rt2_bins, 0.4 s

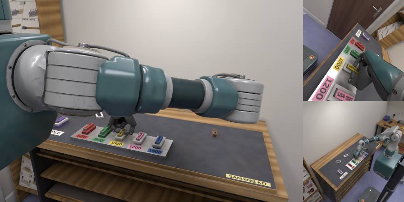R 426 -60 37, 1 1 -100, -1 100 1, 6, tips 17 32 105, 18 62 106, 7 43 74, -10 41 66, -21 39 59. Base. Camera -244 -396 456, 89 29 -36, 32 -95 1

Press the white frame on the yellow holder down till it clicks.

0 129 128 137 128 128 128 255 128 131 127 128 125 127 128 128 124 128 129 124 128 128 126 128 128 128
